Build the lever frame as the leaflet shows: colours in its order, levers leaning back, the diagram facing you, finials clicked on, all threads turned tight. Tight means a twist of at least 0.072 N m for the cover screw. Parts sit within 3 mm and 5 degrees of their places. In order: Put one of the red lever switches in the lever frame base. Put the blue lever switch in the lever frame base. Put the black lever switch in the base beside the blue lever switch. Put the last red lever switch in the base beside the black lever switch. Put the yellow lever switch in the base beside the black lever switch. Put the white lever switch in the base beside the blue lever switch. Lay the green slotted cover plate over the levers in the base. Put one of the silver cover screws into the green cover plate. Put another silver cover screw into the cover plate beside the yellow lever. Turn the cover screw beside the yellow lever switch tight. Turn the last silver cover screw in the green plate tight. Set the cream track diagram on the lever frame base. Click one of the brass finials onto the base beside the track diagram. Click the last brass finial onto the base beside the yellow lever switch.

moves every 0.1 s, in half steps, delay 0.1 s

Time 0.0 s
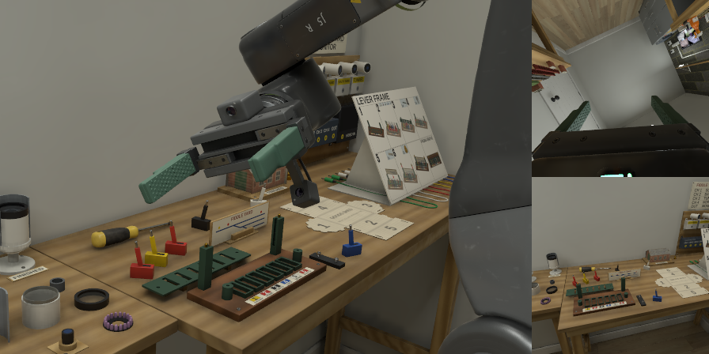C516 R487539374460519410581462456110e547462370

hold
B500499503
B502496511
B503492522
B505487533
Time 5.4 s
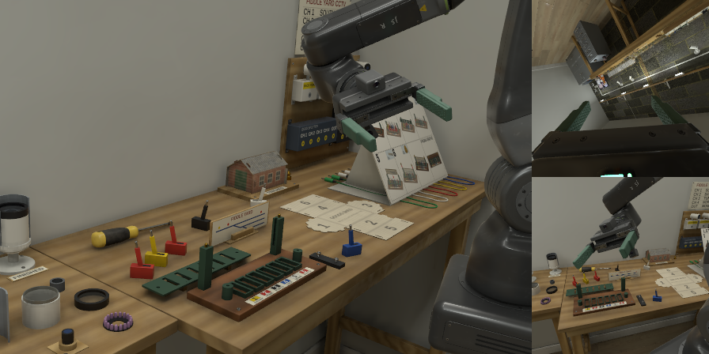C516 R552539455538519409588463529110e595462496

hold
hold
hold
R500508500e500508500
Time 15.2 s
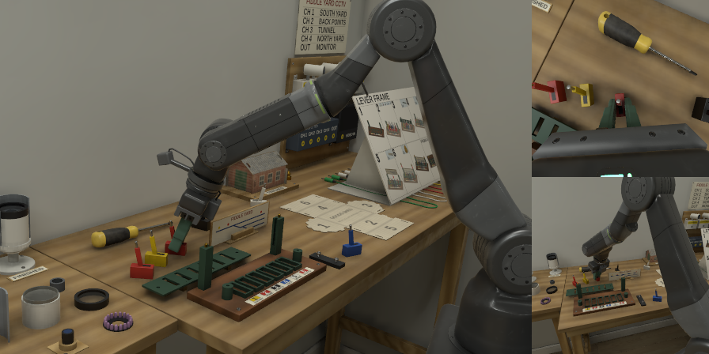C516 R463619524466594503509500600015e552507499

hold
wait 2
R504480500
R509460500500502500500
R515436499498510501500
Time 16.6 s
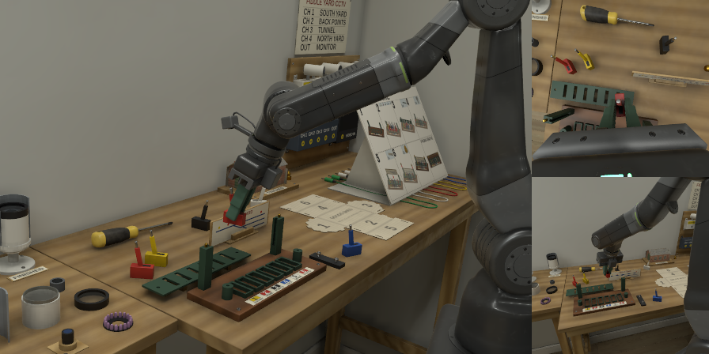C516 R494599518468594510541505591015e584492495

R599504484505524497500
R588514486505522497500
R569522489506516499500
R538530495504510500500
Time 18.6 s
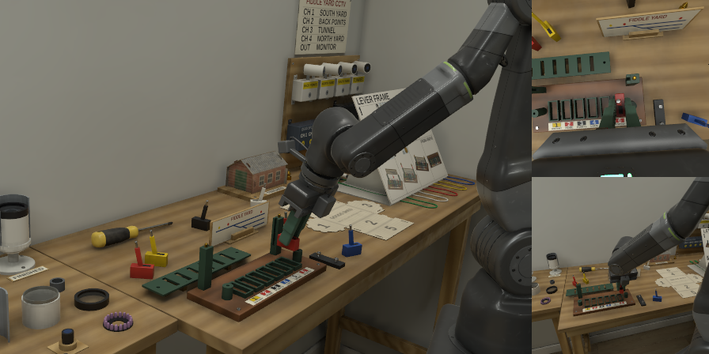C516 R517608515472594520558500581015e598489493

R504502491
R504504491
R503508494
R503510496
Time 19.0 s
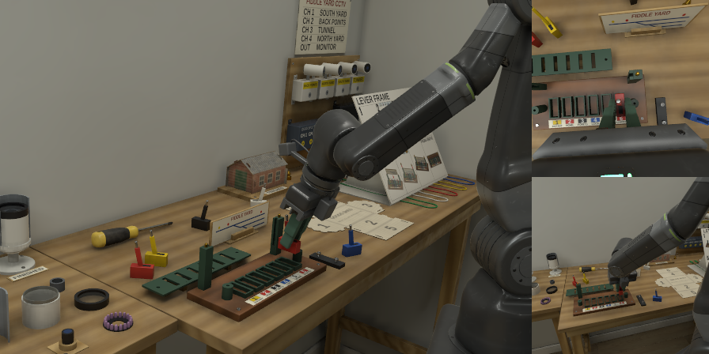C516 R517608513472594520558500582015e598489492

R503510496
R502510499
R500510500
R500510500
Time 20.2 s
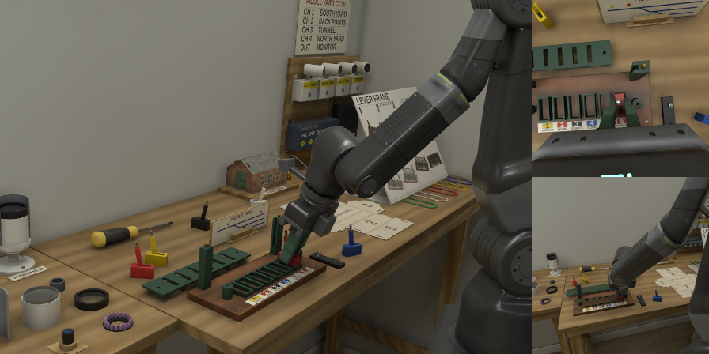C516 R518616512472594520558500582015e591490492

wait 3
R500500500500500500510
R500500500500500500507
hold
hold
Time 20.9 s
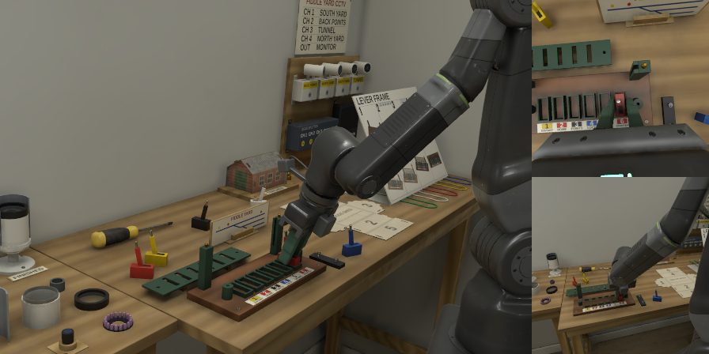C516 R517616512472594520558500582024e591490491

hold
hold
hold
hold
R504482498
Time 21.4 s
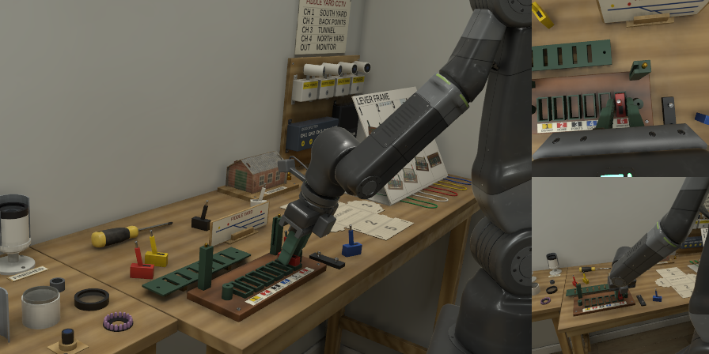C516 R518616512472594520558500582022e591490491

R508462498
R513446499
R523442504499504498540
R544450522496512497540
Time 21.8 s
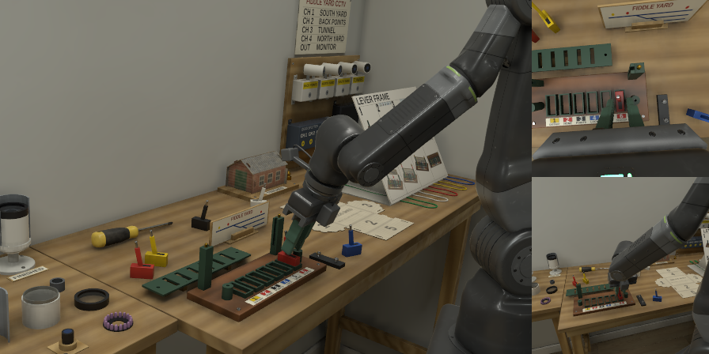C516 R519609512472594520558500582022e599488492

R563466540495518496540
R577480553495522496540
R582486558495526496540
R583488559494526494521
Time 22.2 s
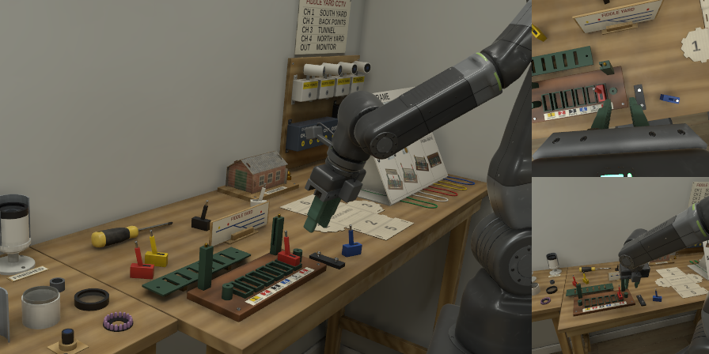C516 R532601519477595520567501574043e616487494

R583490559496526493500
R577496556497524495500
R563502548497520495500
R534516534500512496500
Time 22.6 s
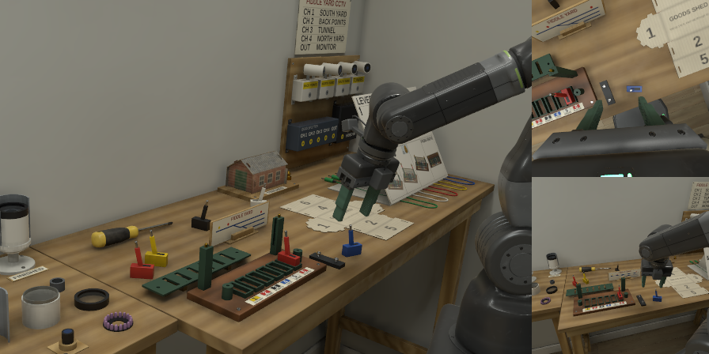C516 R550598532484597520580501560064e628488491

R508526518
R498524508
R499514503
R500506500
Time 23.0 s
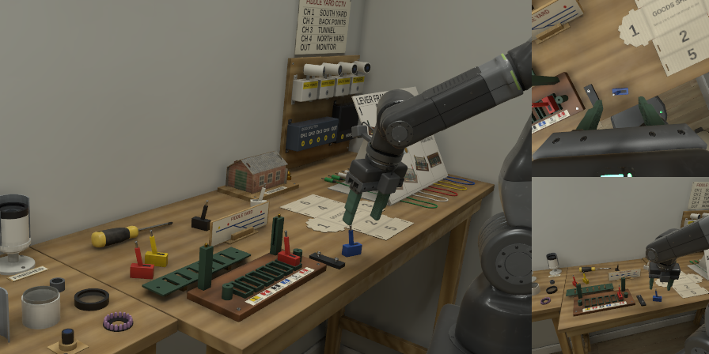C516 R554603536487597520583500556064e625488491

hold
hold
hold
R497516504500502500500
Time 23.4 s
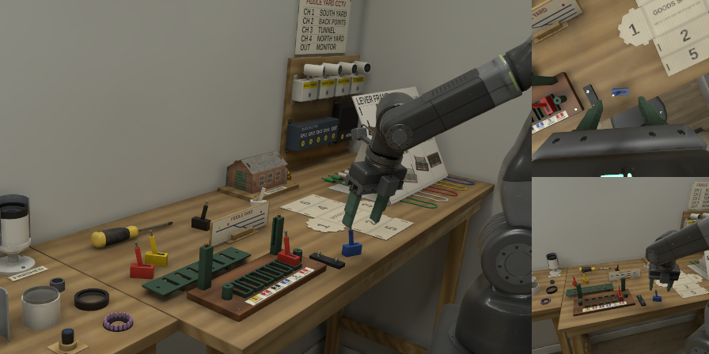C516 R554603536487597521583500556064e624488491

R495536507500504500500
R491548509
R491554509
R493548508
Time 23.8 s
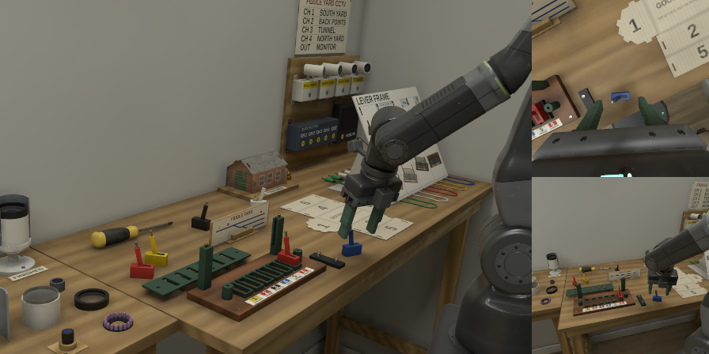C516 R553612538487597521584500554064e616487493

R497536506
R498522505
R499512503
R500506500
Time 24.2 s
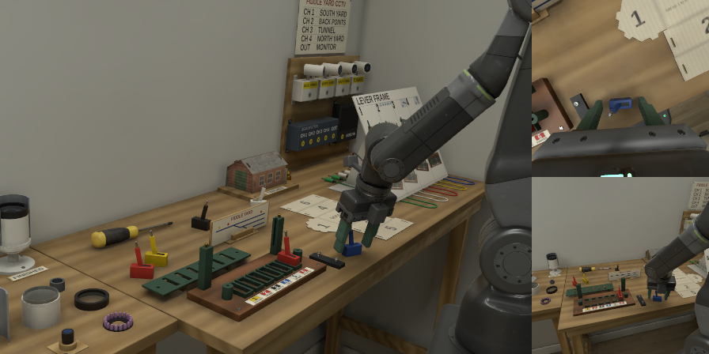C516 R552619540487597521584500554064e605488497

hold
hold
R500498500500500500460
R500498500500500500460
R500500500500500500460
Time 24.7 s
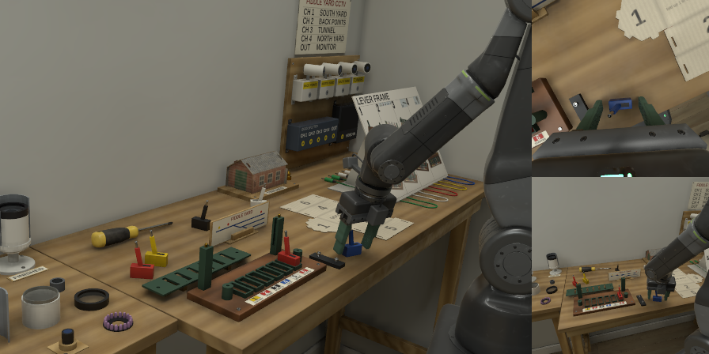C516 R552619539487597521584500554064e604488497

R500500500500500500460
R500500500500500500461
hold
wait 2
R502480499
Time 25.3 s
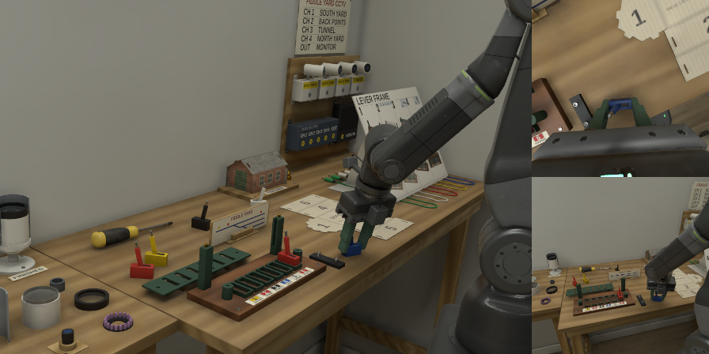C516 R552619540487597521584500554039e604488497

R503458496498502501500
R502436495494512506500
R496422493491522509500
R489422488491528512500
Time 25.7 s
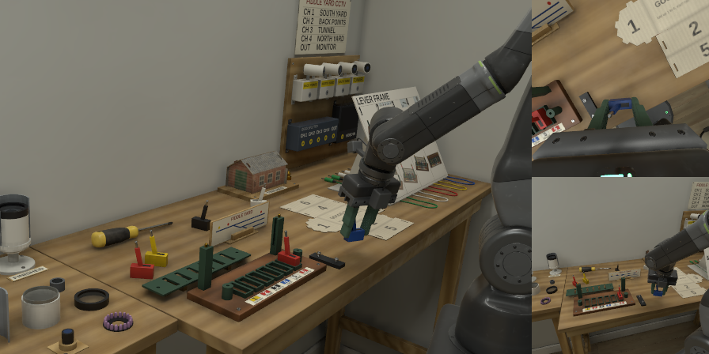C516 R552609539485597519587504549039e614487494

R481430483489530513500
R470444475486530512500
R461456467486532512500
R449468457486532512500
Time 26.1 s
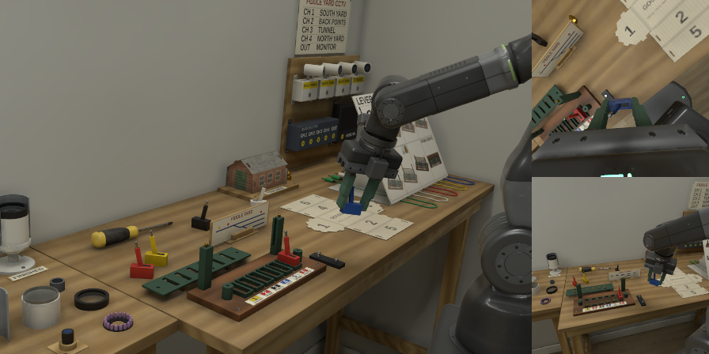C516 R547594534480597514595516526039e627488490

R441480450486532512500
R434490443486532508500
R430496438489532504500
R431500437490534499500
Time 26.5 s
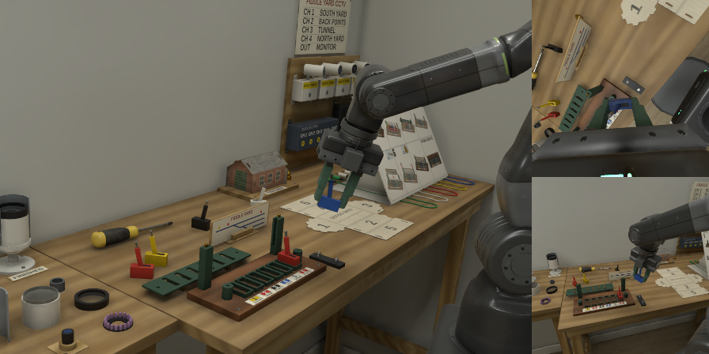C516 R533590523477597511597524500039e625488492

R435502440493534492500
R440506444498532488500
R444508448500530484500
R452512454502530483500
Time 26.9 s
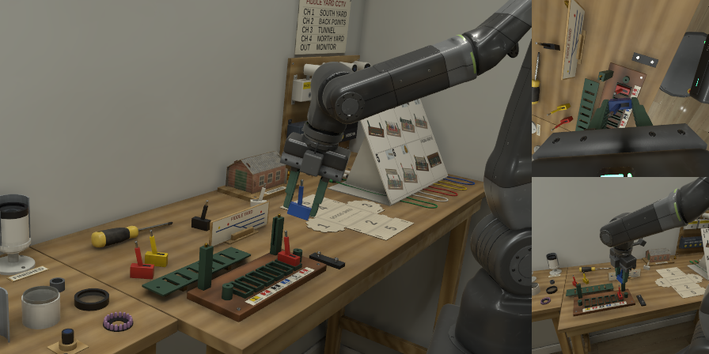C516 R519591510487598513595516475039e609488493

R457518460504530482500
R467528468506530481500
R476538477506530483500
R488552486506528485500
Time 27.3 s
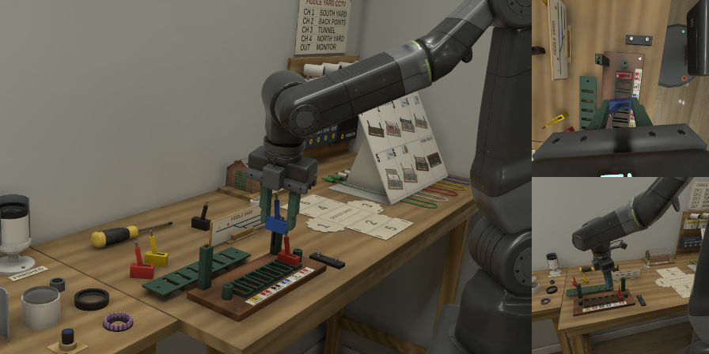C516 R510596501504598518588504454039e589490490

R499562494505524488500
R502556499503514494500
R503542501
R503526501
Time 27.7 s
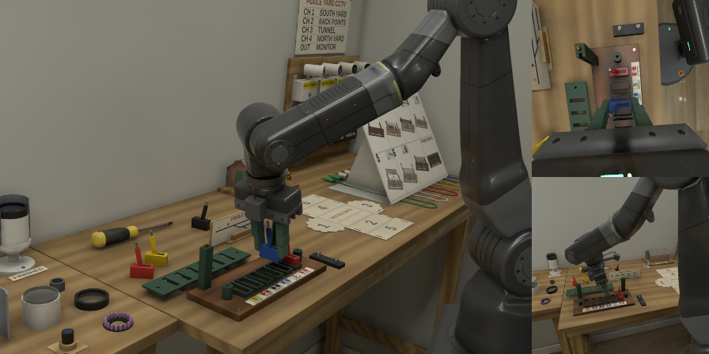C516 R509609500515597520581500441039e575495486

R503514501
hold
hold
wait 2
R503500501
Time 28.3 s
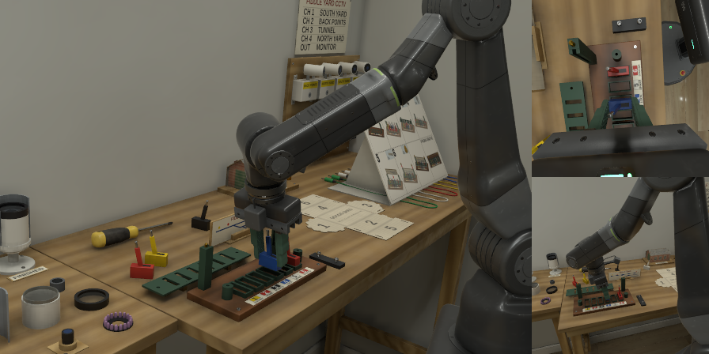C516 R509611500514597520581500441039e572496486

R501504502
R500508500
R500510500
R502510499
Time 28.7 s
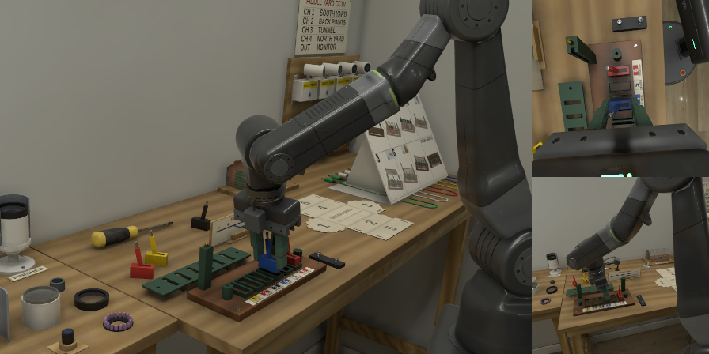C516 R509613500514597520581500441039e572496486

R503510501500500500500
R501510502
R500510500
R500506500
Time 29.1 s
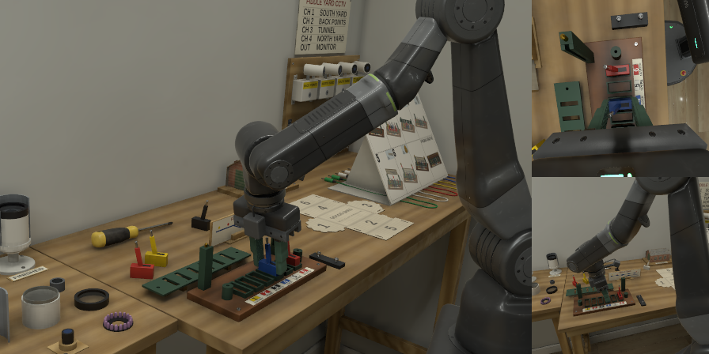C516 R509615500515597520581500441039e570497485

R500502500500500500500
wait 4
R501500502500500500511
hold
R500500500
hold
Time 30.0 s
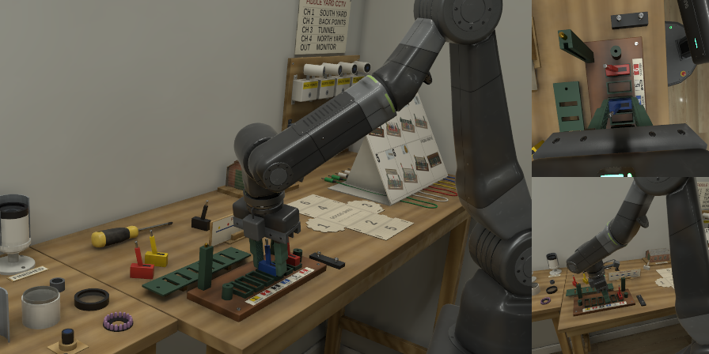C516 R509616500515597520581499442039e569497485

hold
hold
R503498501
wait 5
R503498501
hold
hold
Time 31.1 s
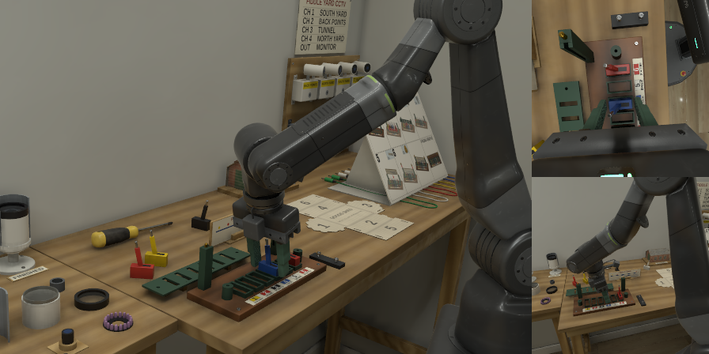C516 R509616500515597520581499442050e569497485

R503496501
R502480499
R498462496
R497444495499498503500
R498434496499494503492
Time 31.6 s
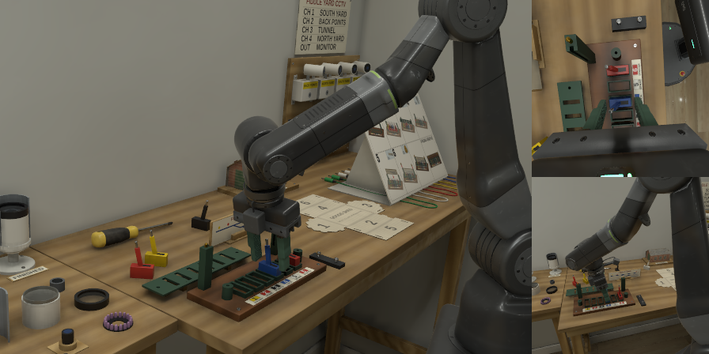C516 R509612499515597520581500442050e572496485

R495440503496484505500
R489454513493472508500
R486472524494468510500
R482486533495468512500
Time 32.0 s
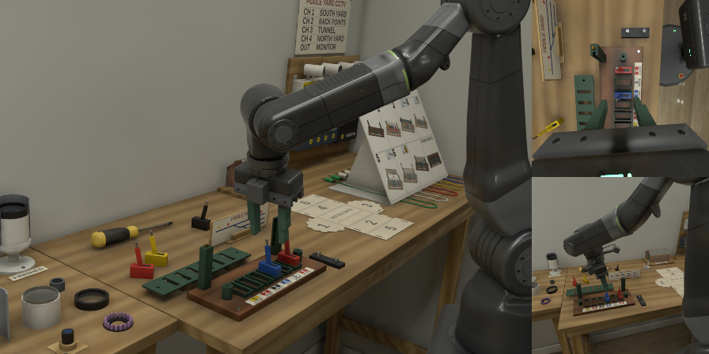C516 R507599500509598518588501452042e581493488

R479492537497466511500
R480494538497466511500
R478494539498466513500
R479494541500466512500
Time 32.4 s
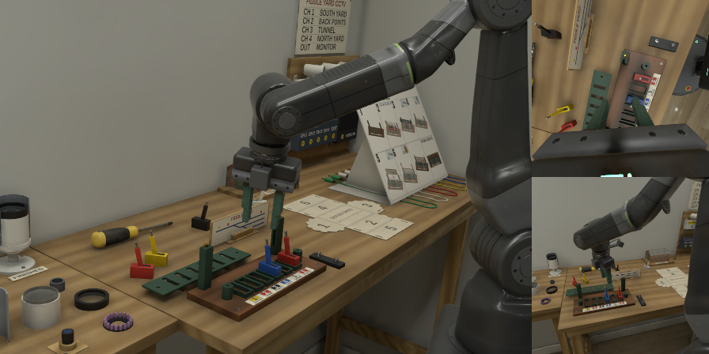C516 R503597508496599516597508476042e584492491

R479496541501466511500
R477496542501466511500
R477496542503466510500
R477498542503466510500
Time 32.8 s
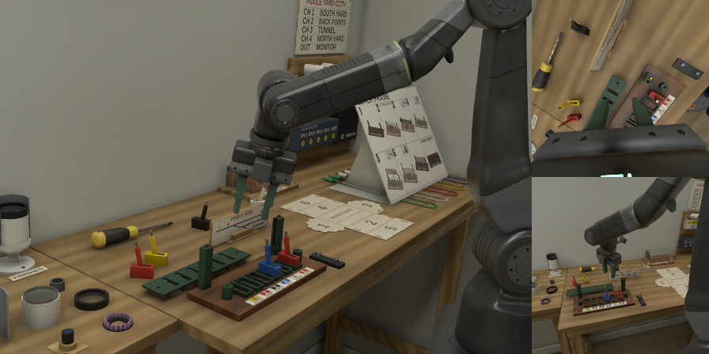C516 R498596517484598513599516502042e585491494

R478498544505466509500
R479498546508466507500
R480500543509466504500
R478500544511466503500
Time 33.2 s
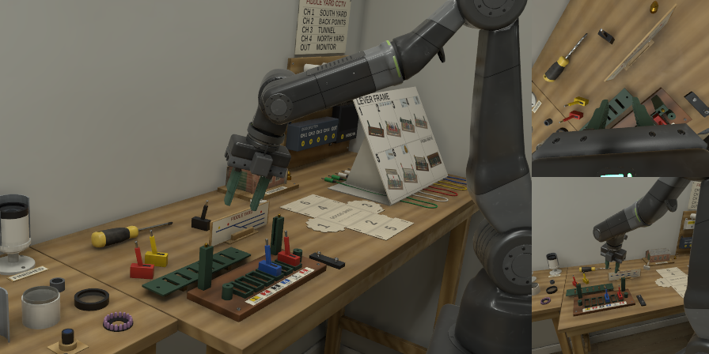C516 R493596526475596511594521528042e583492497

R479500546511466503500
R481500545513466502500
R479500546513466499500
R479502546512466498500
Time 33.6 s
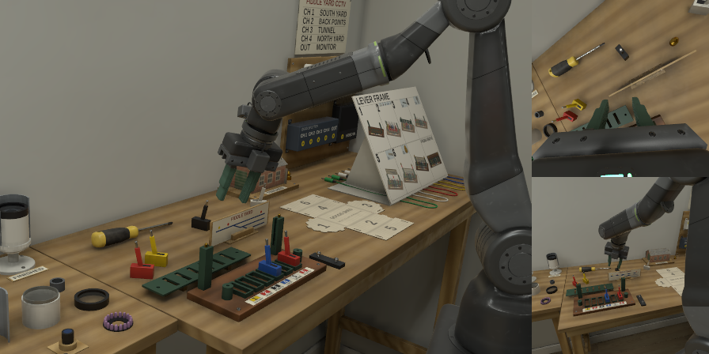C516 R488596536470595511582520553042e579493500

R481502545512468498500
R483502544514468497500
R481502545514468497500
R481502545514468497500
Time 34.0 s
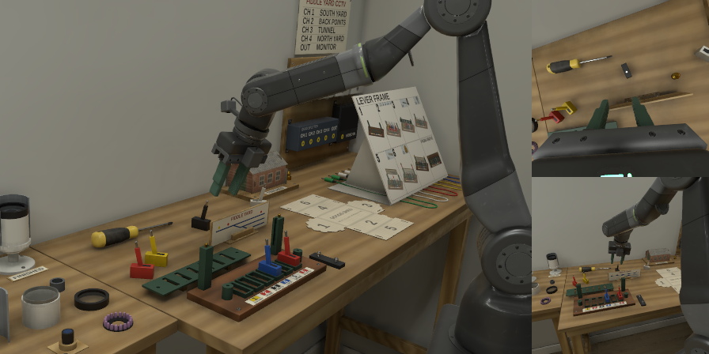C516 R483597546469594513566511574042e573496504

R482506542513468495500
R482510537513470495500
R485520527508482498500
R490528515
